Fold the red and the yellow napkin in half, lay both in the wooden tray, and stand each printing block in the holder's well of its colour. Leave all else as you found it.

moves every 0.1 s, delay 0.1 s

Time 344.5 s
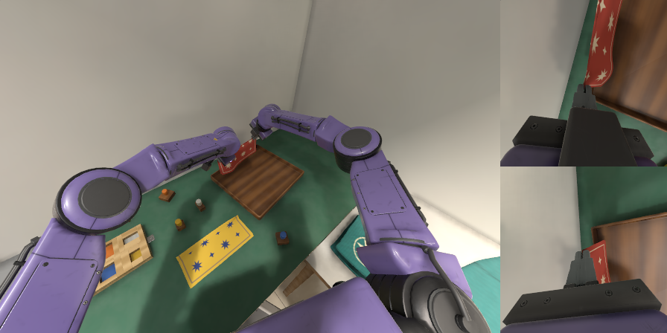C545 R505625427475582552561555443002e563564328 L468625386475582552561554442001e443555287

hold
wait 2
R506505494 L506504494
R513509488 L512509487501499500500
R520515481e532496495 L519515481
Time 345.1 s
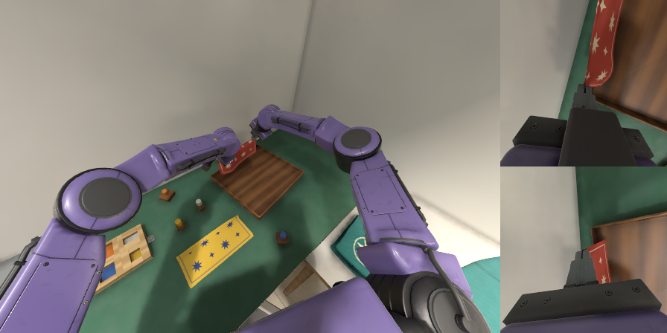C545 R506626426475582552561555443002e565563328 L468625386476582552561554442001e443555287

R524518478501500501500 L523519477502499501500e506497500
R525525476503500504500 L525525476503500504500e506504501
R526530476506500507500 L526530475506500507500e507512503
R525534476508500509500 L525534476508500509500e511518504
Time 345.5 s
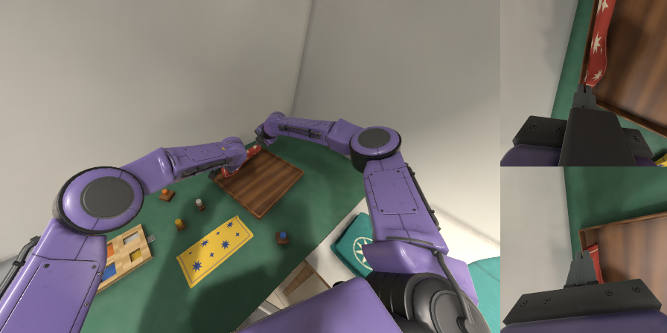C545 R513632420474581553560557444002e577563326 L475632379474580553560557444001e445555287

R525535475509500510500 L526535476510500510500e513523504
R523534476508499510500 L525533477509500509500e514527505
R521531477507499508500 L523530479508500508500e513528504
R518526480505499506500 L520525482e508526503
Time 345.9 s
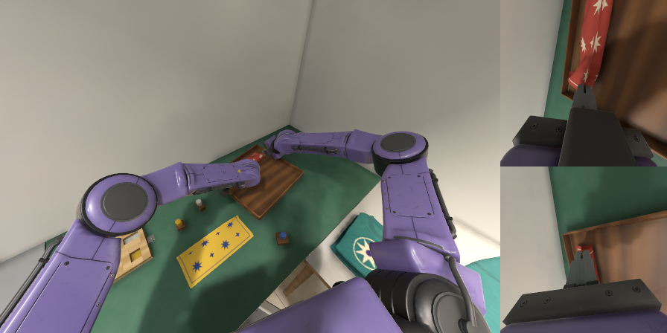C545 R520642413467573560554567449002e588565322 L482642372466572560554567450001e449562289

R515521483503500503510 L517521484503500503510e504523502
R511512489501500501508 L512513488502500501508e500517502
R507505492500500500505 L508505492e496513502
R506499494 L506500493500500500503e494508501
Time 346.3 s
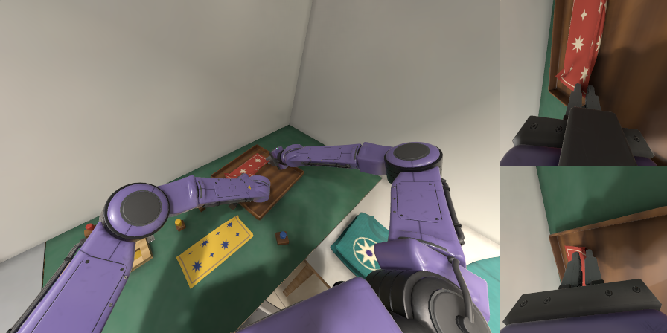C545 R525648408464569562552571451010e594568319 L488648368464569563552571452009e449568289

R507497493 L506497493e495506501
R509494491 L509494491e495506501
R511491490 L511491490e494507501
R510486490 L510486491e492506501
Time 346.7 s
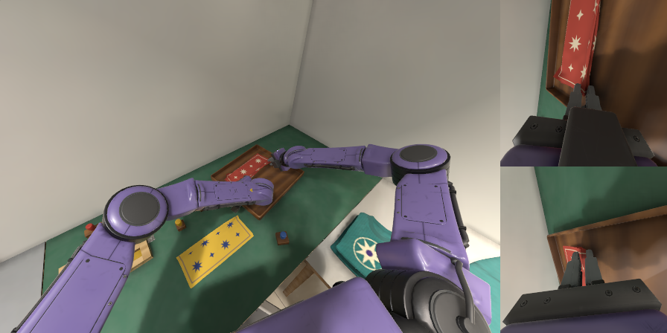C545 R528647406464570562552570451013e598568317 L490647365464569562552571452012e448570290

R507482493 L507482493e493501501
R504485496 L503484497
R501490498 L501489498
hold
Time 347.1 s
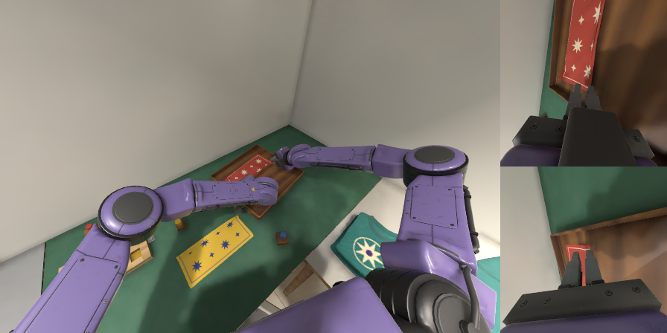C545 R530643404464570562552570451013e601566315 L492642364464569562552571452012e446570290

hold
hold
L500500500
L499500501500500500497
L496501506497499498500
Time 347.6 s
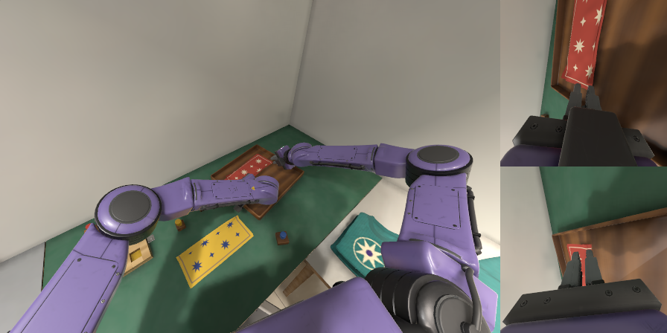C545 R530642404464570562552570451013e601566315 L492642363464569562552571452011e446570290

L491503513493498496497
L485505522488497493500
R500500500 L480507529485496492495
L477508530486497492500
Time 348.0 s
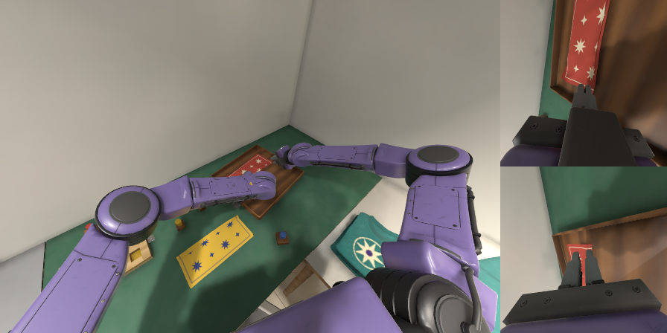C545 R530642404464570562552570451013e601566315 L489643367465575556556565448000e445572290

L475509527489498494500
L475510523494499496500e497517500
L474510520
L475509517
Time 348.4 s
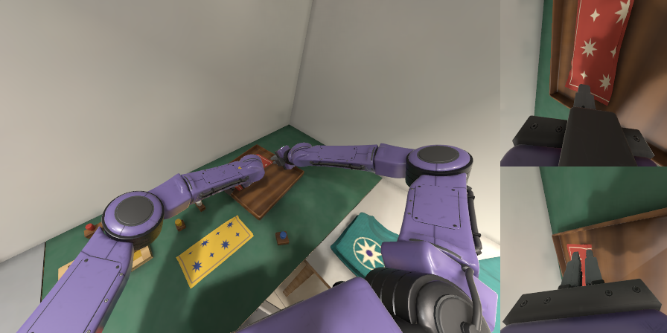C545 R530642403464570562552570451013e601566314 L482645376469583546561555443000e445578290

L477508514
L480507511
L482507508
L485506506
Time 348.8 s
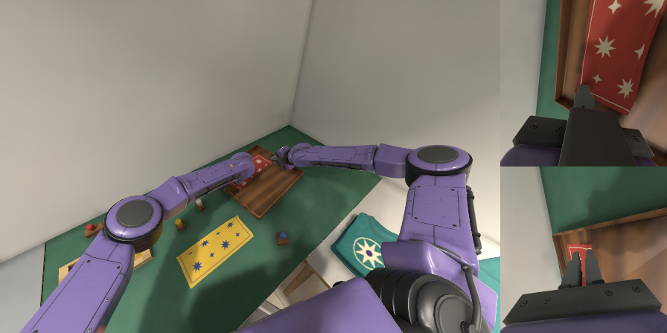C545 R530642403464570562552570451013e601566315 L475648380469583546561555443000e443580290

L487506505
L488505505
L490503504500500500510
L493496502500500500506
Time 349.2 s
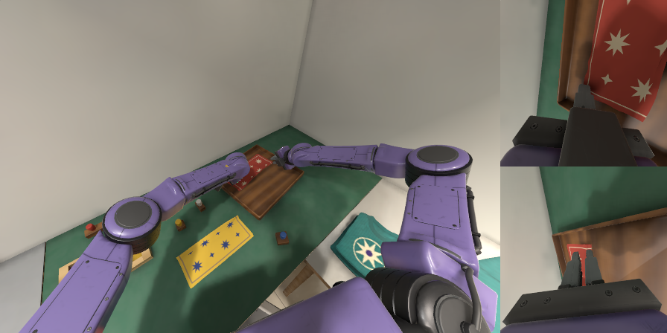C545 R530642404464570562552570451013e601566315 L471650382469583546561555443000e442581290

L498487499500500500508
L506481492
L512474485500500500505e489481502
L520471476e488478500
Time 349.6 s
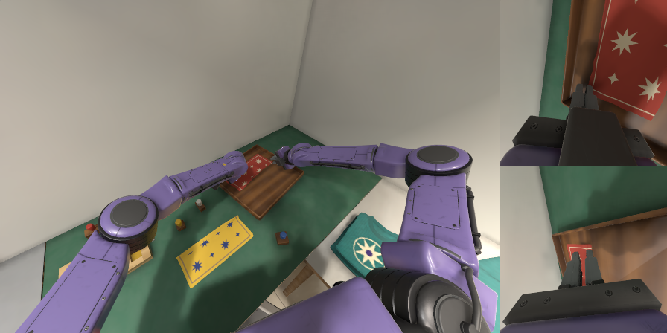C545 R530642403464570562552570451013e601566314 L471646380469583546561555443011e440577290

L524469470500500500503e490475500
L525470470e493476499
L522474473e497478499
L516482481e499486499
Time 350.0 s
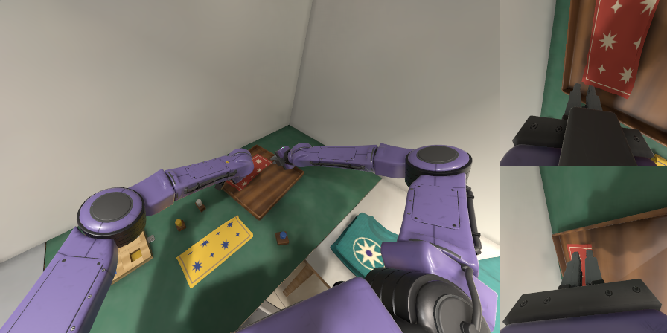C545 R530642404464570562552570451013e601566315 L478638373469583547561555443014e437570290

hold
hold
hold
hold
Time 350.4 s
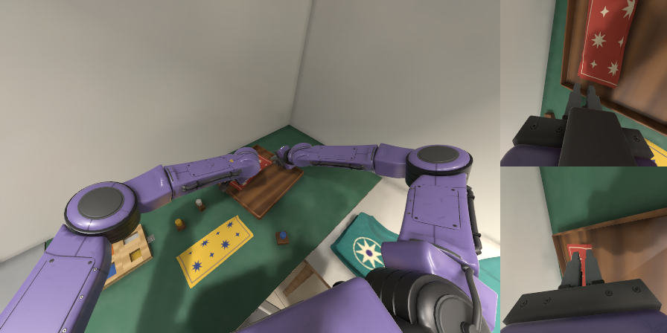C545 R530642404464570562552570451013e601566315 L481634369469583546561555443014e437568290

R499489498500500500511 L499499497500500500510
R496479493500500500516 L496498493499500500515
R487472479495500498500 L489498479496501498500
R477473463490501495500 L480498463493501496500
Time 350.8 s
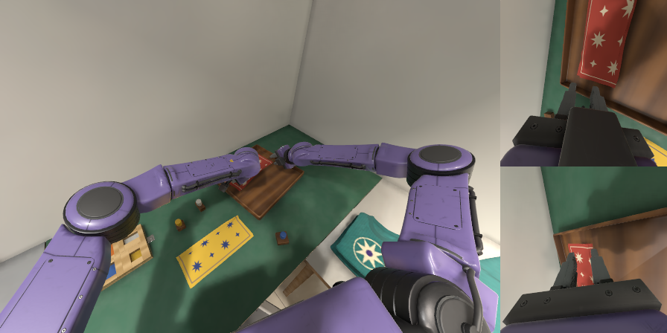C545 R529639403464570562552570451029e602564313 L480634368469583546561554442029e435567289

R467481447486501492500 L472499448490502494500e445484488
R461490437483501491500 L467500438488502493500e438485483
R459497432482501490500 L465500433486503492500e435489478
R459500431481502490503 L464500431486503492503e437489473
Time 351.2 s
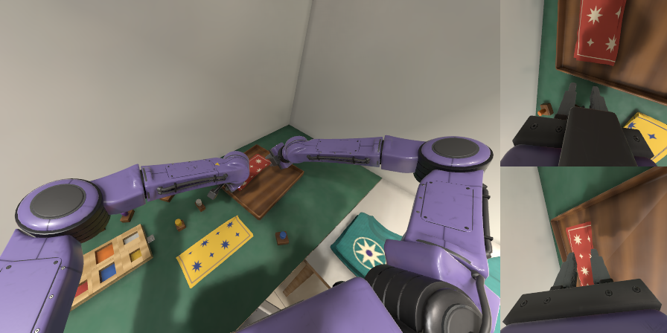C545 R520633388470580552556559442029e599557314 L473634354475589539563545437029e418562285

R459501430481502490500 L464500431486503492500e439491469
R458501429481502490500 L464500430486503492500e442493465
R458501429481501489500 L464500430486503493500e445496462
R458501429481501489500 L464500430486503493500e446498457
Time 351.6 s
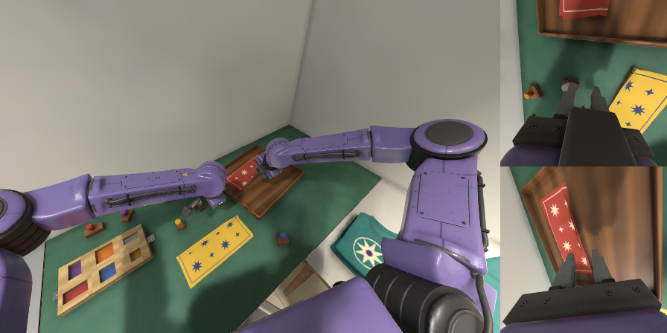C545 R508633367479591537559542431032e588549317 L462634333484595527564531429032e399559275

R458502428481501489500 L464500430485502493500e449501454
R459503429481501490503 L465502430485502492500e452503450
R461512433481502490500 L467511433485503492500e457511451
R465523439481502490500 L470522439486503492500e463518454
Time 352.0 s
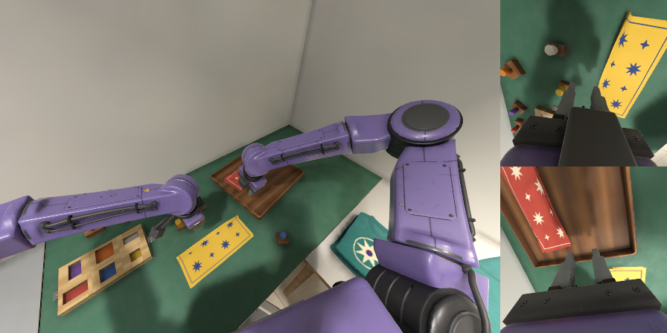C545 R494634344491598517562519424035e573543320 L450634310493599512563514424032e384560261

R473530452484502492500 L477529452488503494500e474522466
R481531466487501494500 L484530466490502495500
R490522480 L491523480
R496513490495500498500
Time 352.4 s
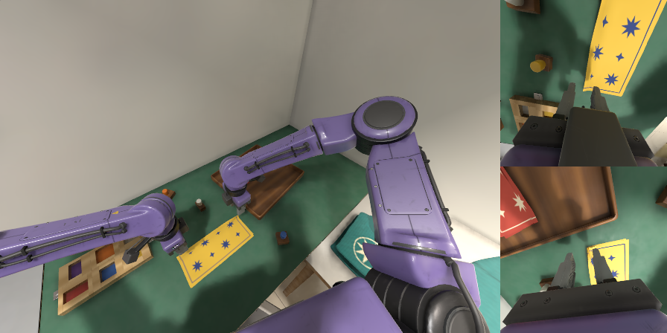C545 R487642331499600502561502421035e560546323 L444642298500600501562501421032e378566252

hold
L500501498499500500500
L500500500
hold
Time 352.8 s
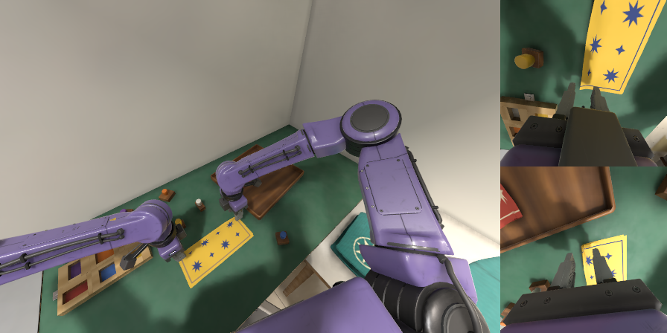C545 R487644330500600500562500421035e559546324 L444644297500600500562500421032e377567251

hold
R500508501500500500496 L498508499500500500497
R501517501 L496517497501500500497
R501525501 L495525497
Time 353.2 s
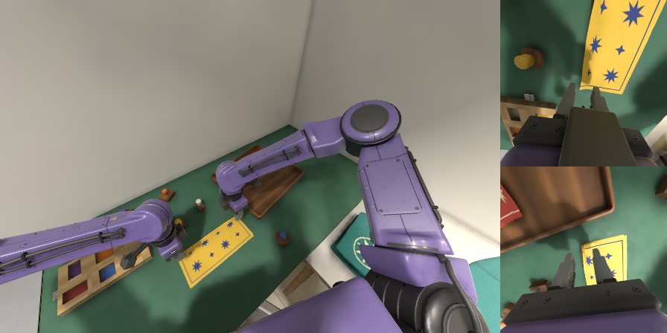C545 R487645331500600500562500421031e558547324 L443645297500600500562500421029e377567251

R501526501500500500490 L497526498501500500491
R501520499 L499520499500500500500
R501512499501500501490 L501511499500500500490
R501505498 L502505498
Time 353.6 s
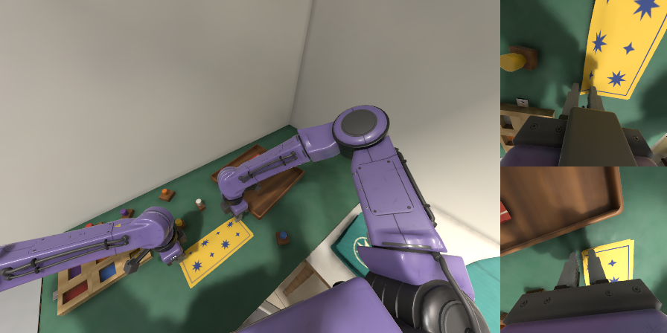C545 R487652331500600500562500421011e556550325 L443652296500600500562500421010e377570252

R502501498500500500495 L501501498500500500490
R501500498500500500495 L501500498
R501500498 L501500498
R501500499 Le499504499
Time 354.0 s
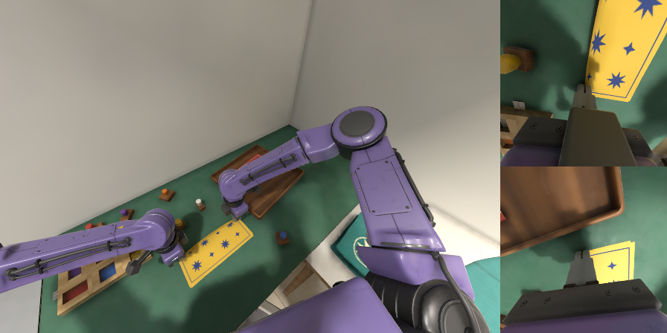C545 R487652330500600500562500421002e557550325 L443652296500600500562500421001e377570252

hold
hold
hold
hold
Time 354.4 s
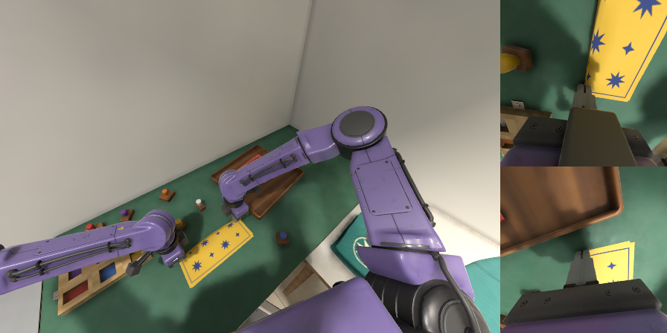C545 R487653330500600500562500421002e557550325 L443653295500600500562500421001e376572252

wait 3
R502491498e506497499 L502491498
R504480495e510490496 L504480495
R507465491e517481492 L507465491
R511453486e522473487 L511454485
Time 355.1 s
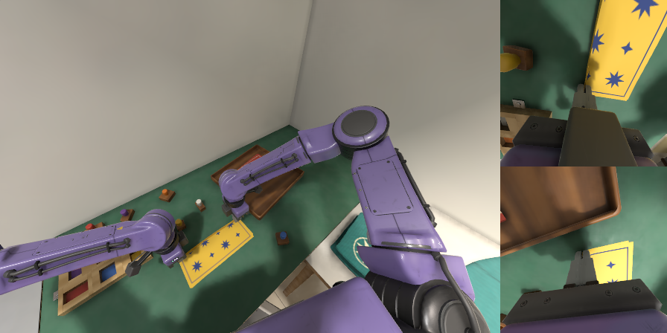C545 R488650329500600500561500421002e559548324 L444650295500600500562500421001e376569251

R517448478e529469483 L517449478
R523448470e534468479 L523448470
R527451464e537470477 L527451465
R528452463e538472474 L528452463
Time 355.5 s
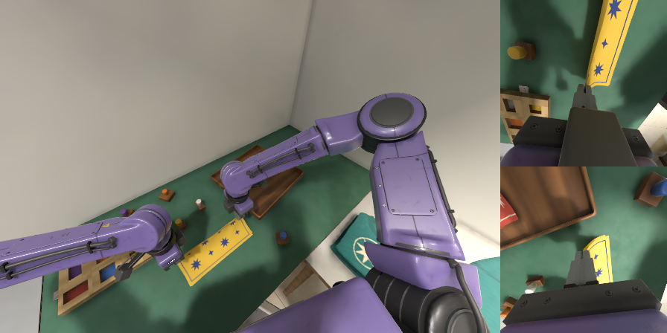C545 R494633322499600501561501421002e569539319 L450633287500600501562501421001e377561249

R523449470e534475474 L523450470
R516446479e529478475 L516447479
R509451488 L509451488
R505460493 L504460494
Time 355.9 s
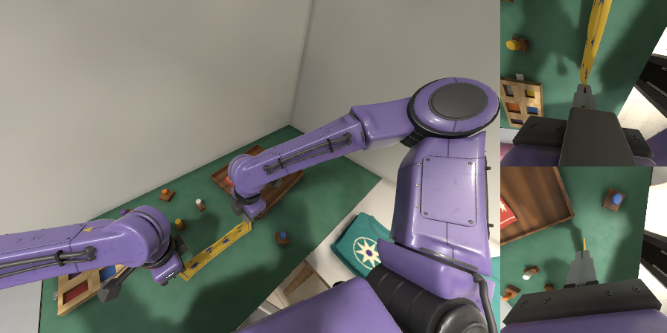C545 R499619314499600501561501421002e578531311 L455619280500600501562501421001e379551247

R502474497 L502474497
hold
hold
hold
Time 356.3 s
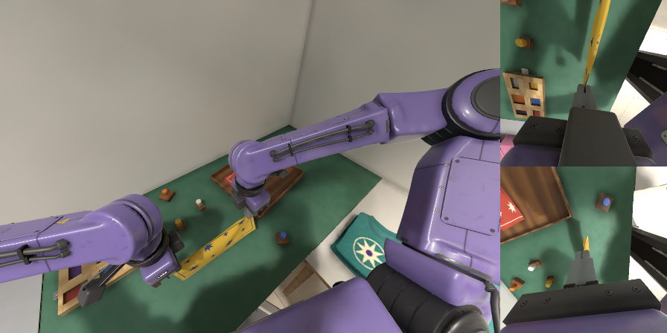C545 R500611313499600500562501421002e580529309 L456611279500600500562500421001e380547246

hold
hold
hold
hold
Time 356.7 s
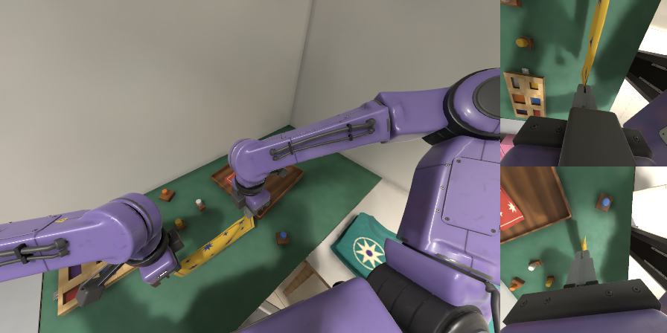C545 R500611313500600500562500421002e580529309 L456611279500600500562500421001e380547245

hold
R501500502 L501500502
R503500511502500501500 L504500510502500501500
R507500523504499502500 L508500522504499502500
R512500542507499503500 L514501539507499503500
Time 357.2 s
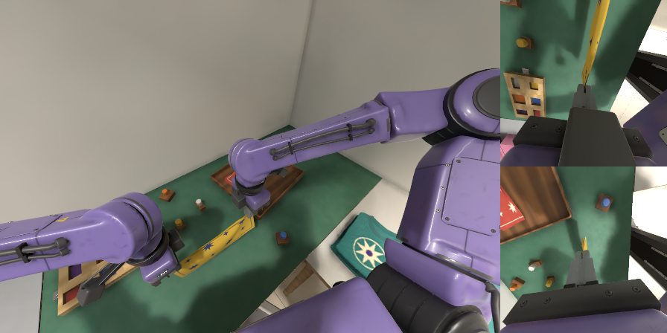C545 R501611315499600501562501421002e581530309 L457611280500600501562501421001e381546247

R516501558510499504500e523517502 L519501554510499504500e526494537
R519501569512499504500e525521503 L523501565512499504500e532495542
R521501575513498505500 L525500570513498505500e535497543
R521501577513498505500 L526500572514498505500e538497542
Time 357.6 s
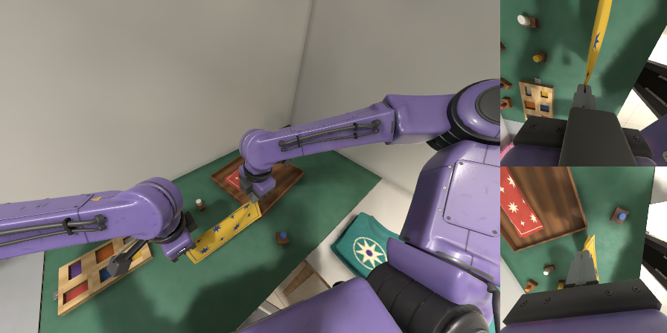C545 R505611331495599510562511423002e588535309 L462611295495599509562510422001e389544259

R522500578513498505500 L526500573514498505500e540499540
R522501578514498505500 L526500573515498505500e542501537
R522500578514498505500 L526500574515498505500e543504535
R522500578514498505500 L526500574515498505500e544506532
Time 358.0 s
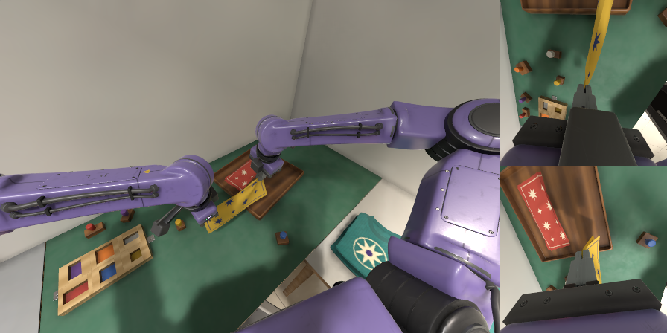C545 R511611354490597523563524426002e594542311 L469611317489597522563524426001e402544271

R522500578514498505500 L526500573515498505500e545508530
R522500578514498506500 L526499573515498505500e547510528
R522499579514499506500 L525499573515499506500e548512526
R521499578514499506500 L525499573514499506500e550515524
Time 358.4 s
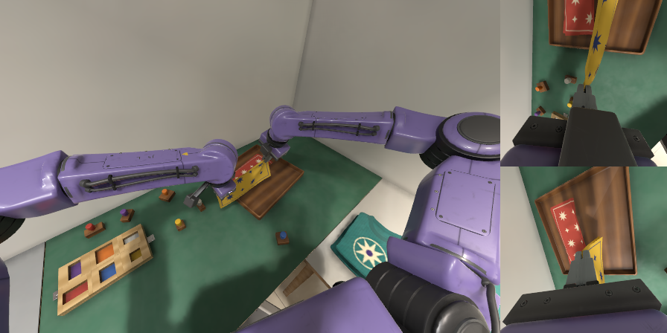C545 R518611377484592535563537432002e596548312 L477611339484592535563537432001e416547280

R521500577514498505500 L525500572514499506500e552518522
R519505570514498505500 L523504565513498505500e550521519
R516511560512498504500 L519511556512499504500e543523515
R510521543509499503500 L513521540509499503500e531524511
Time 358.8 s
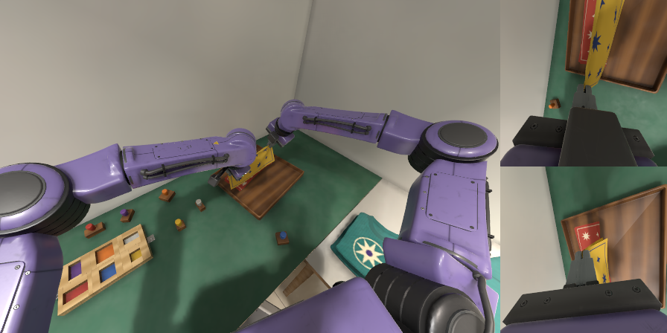C545 R524612400478586547562549439002e594554316 L484612360478586546562549439001e431553286

R505530526 L507531525
R500534513 L502535512
R499533506 L499533505
R499524502 L499524502
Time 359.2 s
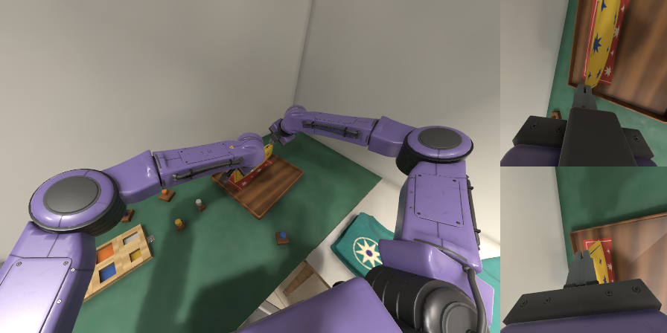C545 R526622409476582551561554442002e592558318 L487622368476582551561554442001e436559288

hold
hold
hold
hold
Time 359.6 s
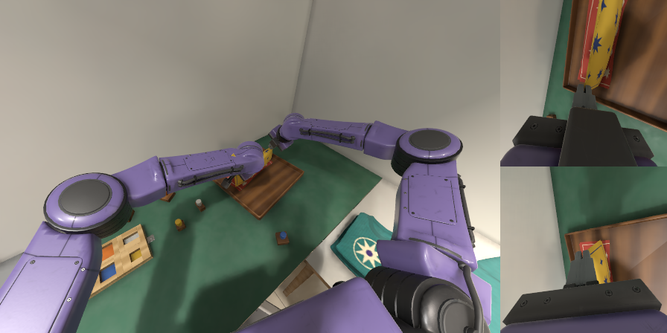C545 R525625409476582552561554442002e592559319 L487625368476582552561554442001e437561289

hold
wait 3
R506504494 L506504493
R512509488 L512509486e503501500
R519515481500500501500 L519515479501500500500e507503501
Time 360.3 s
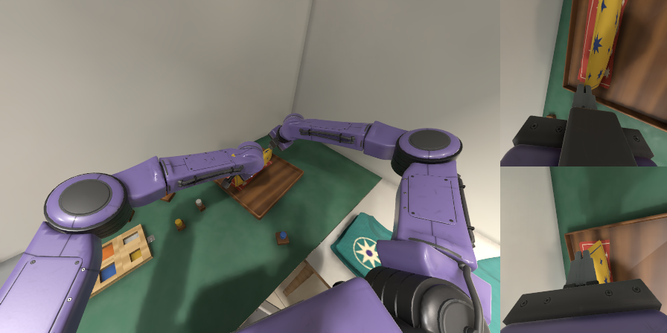C545 R527626408476582552561554442002e593559318 L488626367476582551561554442001e437560289

R522519478501500502500 L522518476502500501500e510503501
R524524476504500504500 L524524475504500504500e518505501
R524530476506500507500 L525529475506500507500e527507501
R525534475508500509500 L525534475508500509500e532513501
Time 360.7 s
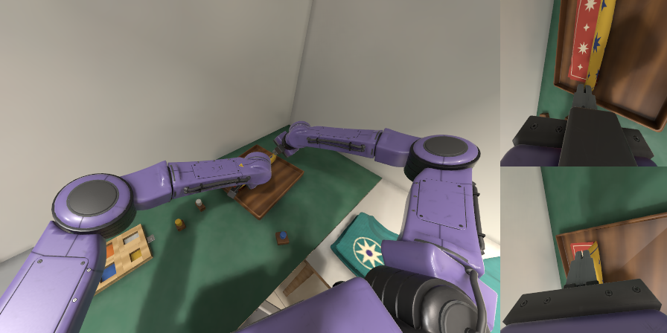C545 R532631402474581553560557443002e602562313 L494631361474581553560557443001e441562289

R525535475509500510500 L526535476509500510500e532523501
R524533476509499509500 L525533477509500509500e529530501
R521530478508499508500 L522530479508500508500e522534500
R518525481 L519525481506500505500e516535500
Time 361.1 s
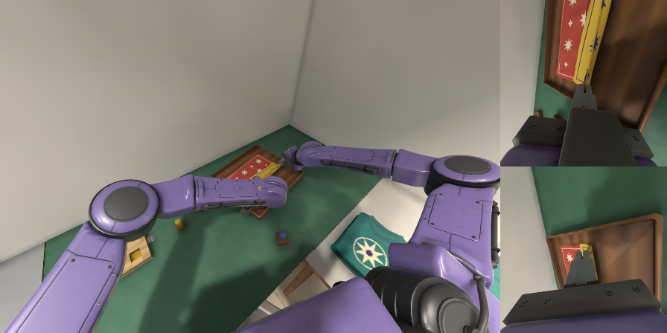C545 R540642395467573560554567449002e612570305 L501642354467573560554567449001e450569289

R515521484503500503507e512513486 L516520484503500503510e510533499
R511513488e510509488 L512513488502500501508e504526499
R508505492500500501505 L508505492501500500510e502518500
R506500493 L506500493e500513500
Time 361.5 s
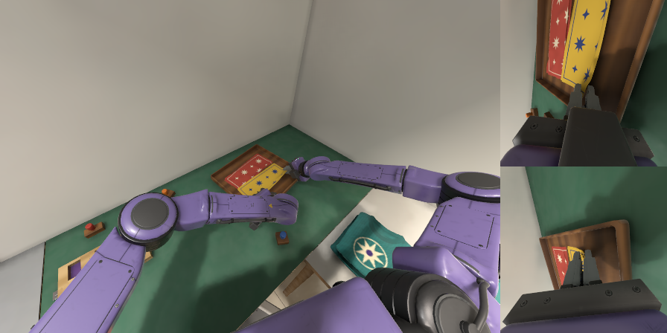C545 R544648390464569563551571452012e616573300 L506648349464569563551571451009e453578289

R507497493 L507497493500500500500e498511499
R509494491 L509494491e501511499
R511491490 L510492490e502507499
R510486491 L509486491e503502500
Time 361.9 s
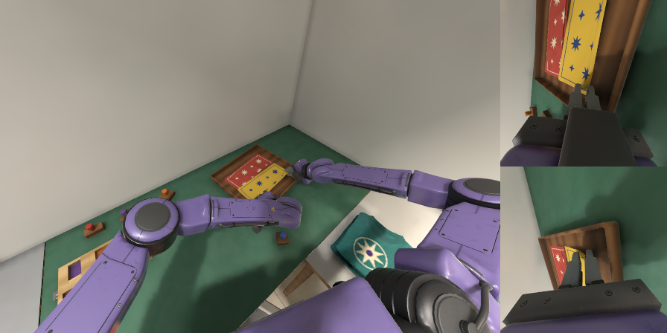C545 R547647388464569562551571451012e619574296 L508647347464569563552571452011e453581289

R507482493 L507482493
R503484496 L504484496
R501490498
hold
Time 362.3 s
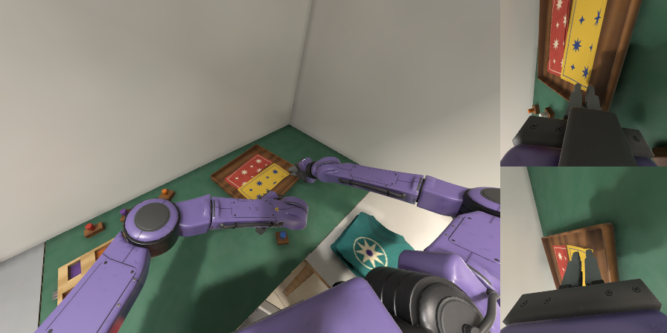C545 R549642386464569562551571451012e621575292 L511642345464569563551571452011e453579289

hold
hold
R500488500500500500507 L501494499498502498510
R500476498500501500516 L502488499495504495531
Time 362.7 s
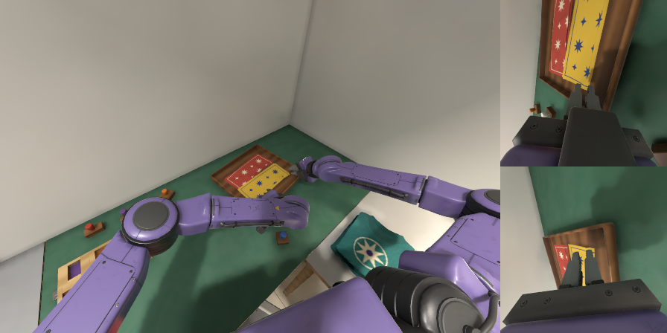C545 R549642386464569562551571451012e621575292 L511641345464569563551571452012e453579289

R502463494498504500500 L503481497491506491500
R505458488494508500505 L505477494488509488505
R507459482490512500500 L509477488486511486500e470494503
R509464477487516501504 L513481481485512485500e471500502
